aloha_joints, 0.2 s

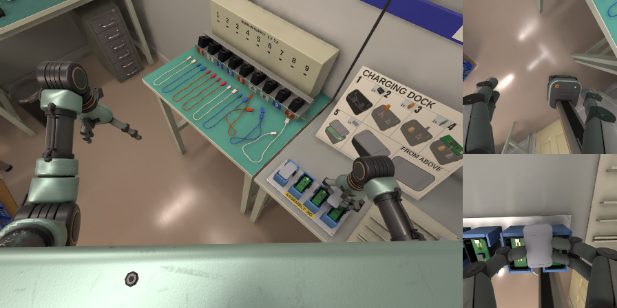R joints -12 25 100 24 -87 138, 352 -368 881, -1 -2 -100, -70 -72 2, 34, tips 0 -27 129, 12 24 130, -12 24 131. L joints 21 22 93 22 -114 91, 506 360 1050, 0 0 -100, 0 -100 0, 126, tips 0 75 145, 12 -74 147, -12 -74 147. Torso joints 902. Base. Camera 118 -1 1645, 47 -1 -88, -1 -100 0
[0.363, 0.376, 1.626, 0.385, -1.985, 1.593, 1.00, 0.000, 0.075, 0.145, 0.012, -0.074, 0.147, -0.012, -0.074, 0.147, -0.214, 0.441, 1.742, 0.414, -1.516, 2.415, 0.27, 0.000, -0.027, 0.129, 0.012, 0.024, 0.130, -0.012, 0.024, 0.131, 0.902, 0.000, 0.000, 0.000]

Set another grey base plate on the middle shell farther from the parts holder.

[0.362, 0.377, 1.626, 0.386, -1.985, 1.593, 1.00, 0.000, 0.075, 0.145, 0.012, -0.074, 0.147, -0.012, -0.074, 0.147, -0.113, 0.265, 1.707, 0.247, -1.594, 2.391, 0.26, 0.000, -0.027, 0.129, 0.012, 0.023, 0.130, -0.012, 0.023, 0.130, 0.902, 0.000, 0.000, 0.000]
